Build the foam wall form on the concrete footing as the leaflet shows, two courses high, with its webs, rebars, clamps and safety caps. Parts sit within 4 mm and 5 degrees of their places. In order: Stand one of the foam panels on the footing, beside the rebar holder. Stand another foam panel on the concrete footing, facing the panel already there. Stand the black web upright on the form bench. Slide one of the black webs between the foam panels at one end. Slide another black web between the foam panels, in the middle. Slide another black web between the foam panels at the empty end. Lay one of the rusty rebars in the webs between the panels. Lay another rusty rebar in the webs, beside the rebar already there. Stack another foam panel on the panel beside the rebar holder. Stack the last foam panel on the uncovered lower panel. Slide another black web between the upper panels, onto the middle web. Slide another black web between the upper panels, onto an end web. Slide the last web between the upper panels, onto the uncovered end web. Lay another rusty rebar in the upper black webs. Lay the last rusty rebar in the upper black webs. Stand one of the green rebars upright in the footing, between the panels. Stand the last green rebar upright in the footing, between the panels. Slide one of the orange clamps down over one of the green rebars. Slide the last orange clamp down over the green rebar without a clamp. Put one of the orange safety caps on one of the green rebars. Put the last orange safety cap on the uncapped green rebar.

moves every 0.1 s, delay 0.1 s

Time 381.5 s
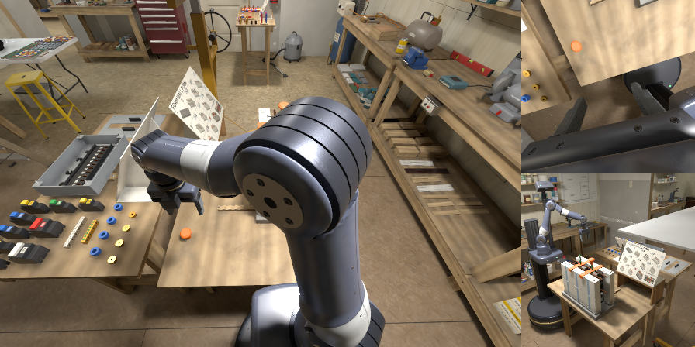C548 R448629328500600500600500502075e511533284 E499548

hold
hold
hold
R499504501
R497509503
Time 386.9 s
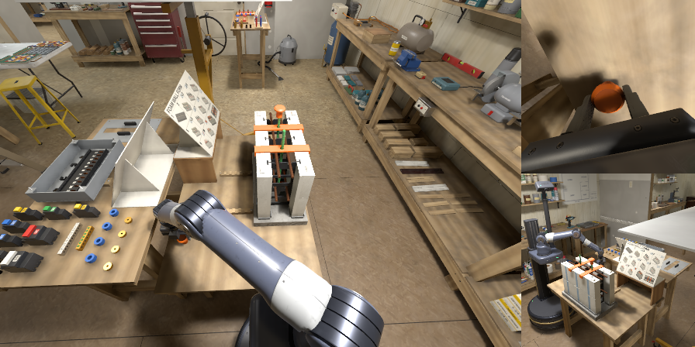C548 R415722353500600500600500506048e467607317 E499548

hold
hold
R501494500
R501487500
R503477501500501500500
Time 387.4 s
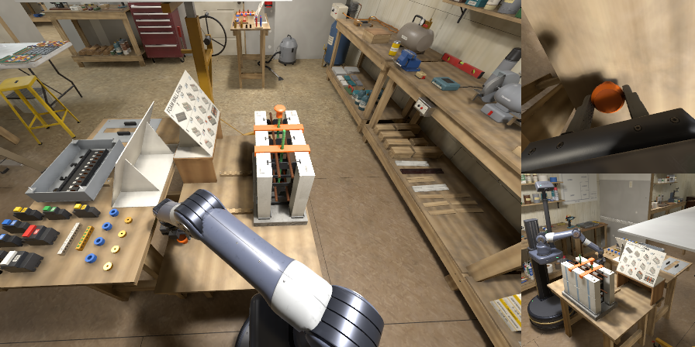C548 R415720353500600500600500505048e467605317 E499548

R507468502500502500500
R514460507500504500500
R522457512500505500500
R528456515500506500500
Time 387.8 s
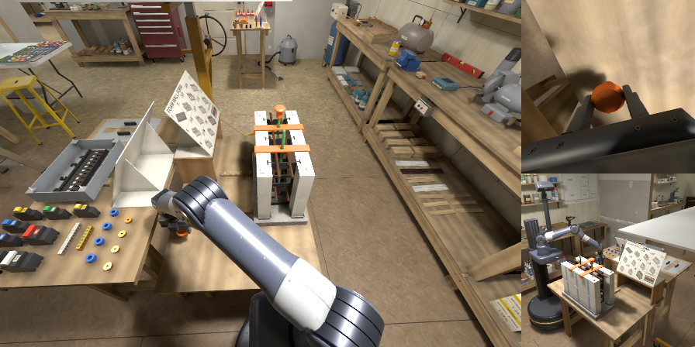C548 R420704357499600500600501500048e472590317 E499548

R531458516500506499500
R532460517500506499500
R534460518500507500500
R535461518500507500500
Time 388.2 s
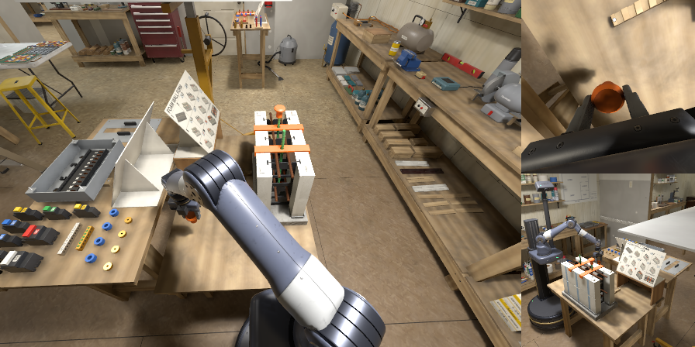C548 R432688364500600500600500492048e479577319 E499548

R535461519500508500500
R535462519500508499500
R535463519499508499500
R536463520500508500500
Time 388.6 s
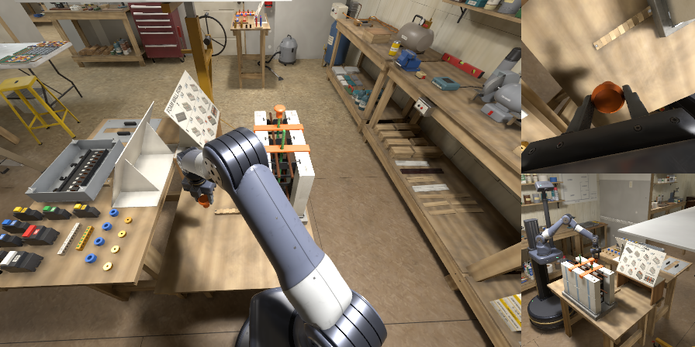C548 R449670374500600500598500478048e494562320 E499548

R536464520500508500500
R537464519500508500500
R537464520500508499500
R537464520500508499500
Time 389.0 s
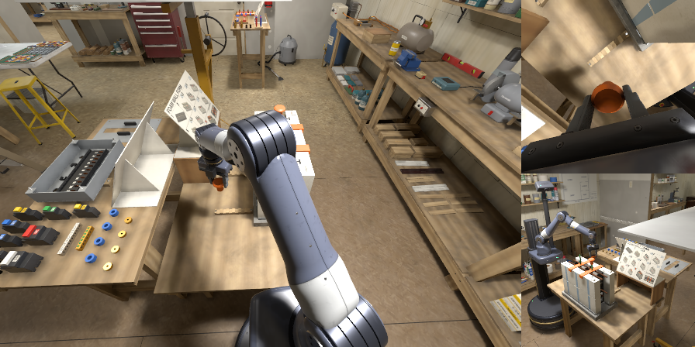C548 R464654383500600500594500467048e505554320 E499548

R537464520500508500500
R537465519500508500500
R537465519500508500500
R537465520500508500500
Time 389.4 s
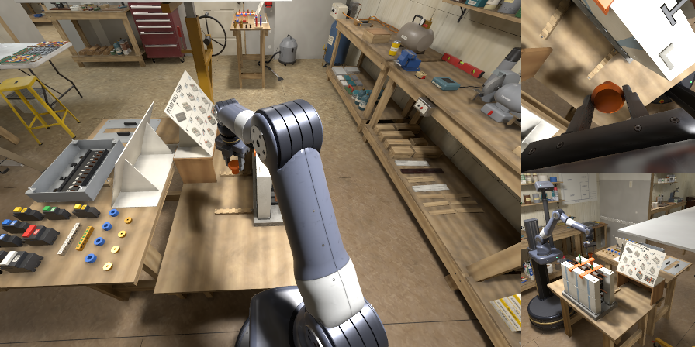C548 R478640391500600500590500456048e512551320 E499548

R537465520500508499500
R537466520500508499500
R538465520500507500500
R539466520500507500500
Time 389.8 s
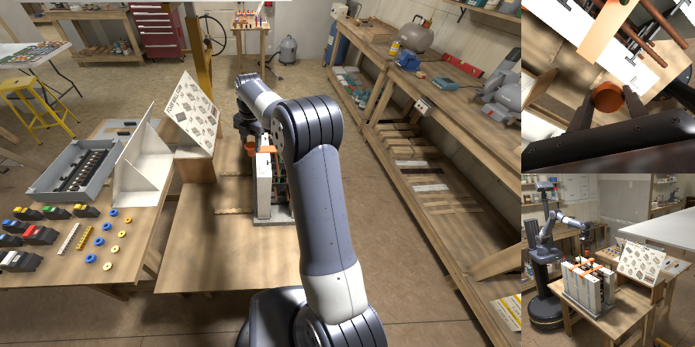C548 R496623402500600500583500445048e522549322 E499548

R538467520500507500500
R538467521500506500500
R538469520500506500500
R536473518501505499500
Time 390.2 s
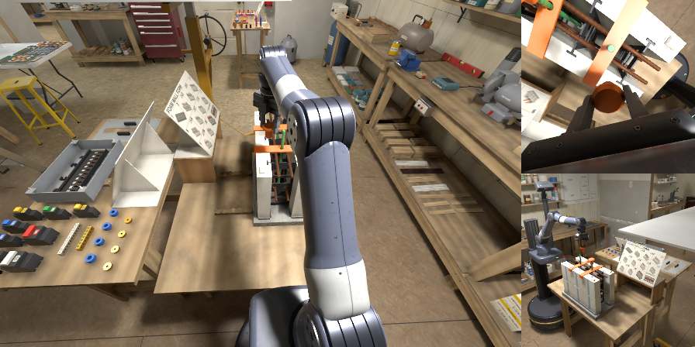C548 R513609411499600500577500437048e529553328 E499548

R530480515501504499500
R523489512500503500500
R516497508
R508503503500501500500
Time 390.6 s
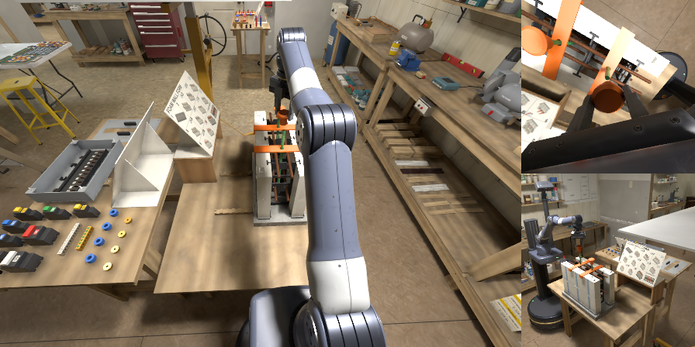C548 R523604417500600500575500434048e532560334 E499548

R502506500
R500505499
hold
hold
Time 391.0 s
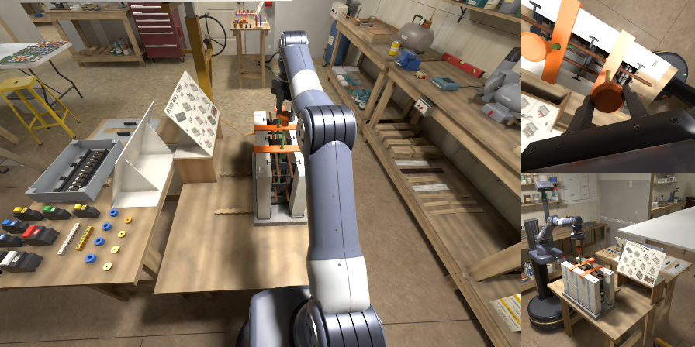C548 R523606418500600500574500433048e533560334 E499548

hold
hold
R501499498
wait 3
R500502498
R500505498
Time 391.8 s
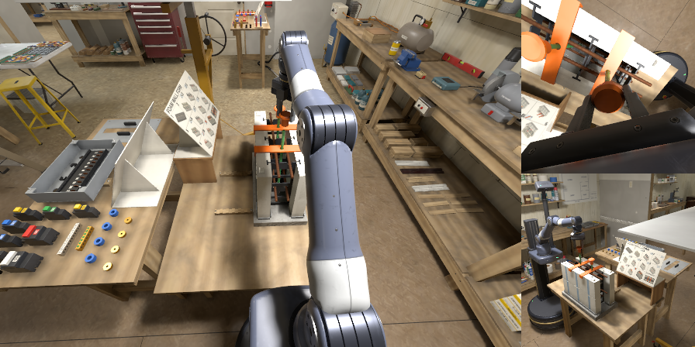C548 R523606417500600500574500433048e533559334 E499548

R499508498
R498511498501500500500
R498510499
R500506499
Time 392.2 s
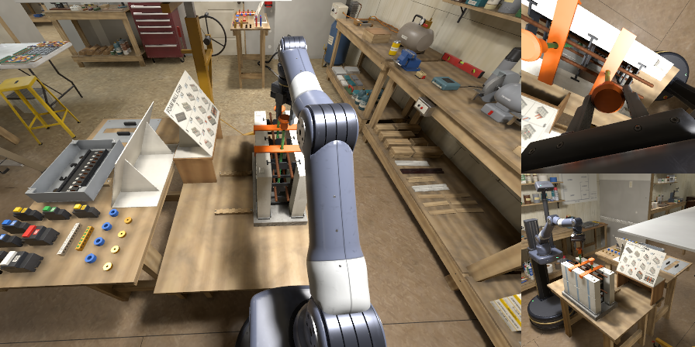C548 R523610417500600500574500433048e532558333 E499548

R501502499
hold
hold
R501500499
R501501499
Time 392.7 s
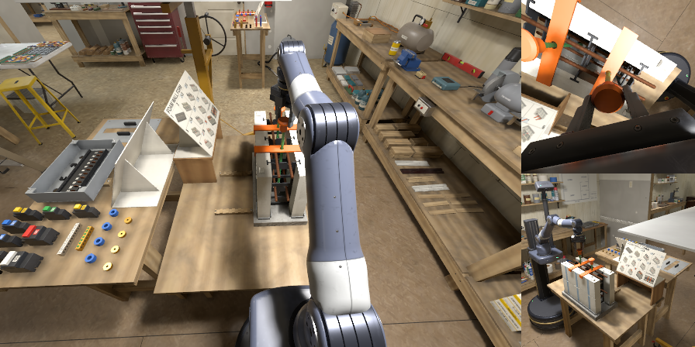C548 R522612417500600501574501433048e532557332 E499548

R501502499
R500503498
R500503498
R501503499
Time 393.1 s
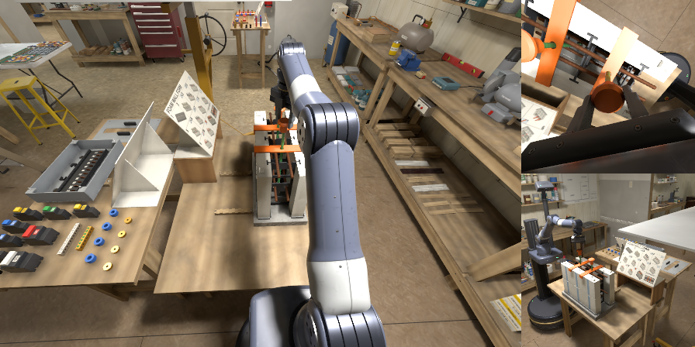C548 R522613417500600501574501433048e532557332 E499548

R501504499
R501505499
R500505499
R500505499
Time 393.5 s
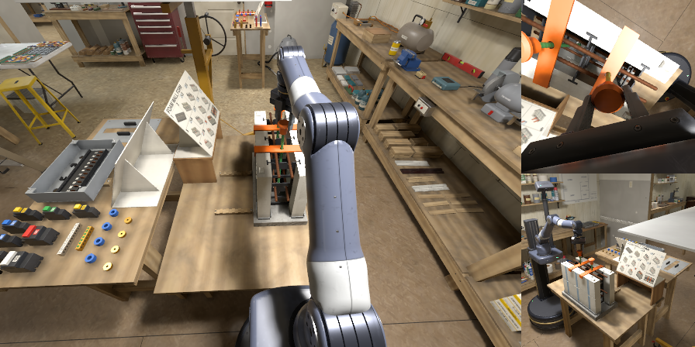C548 R523615417500600501574501433048e532557332 E499548

R501504499
R501504499
R501505499500500499500
R501505499
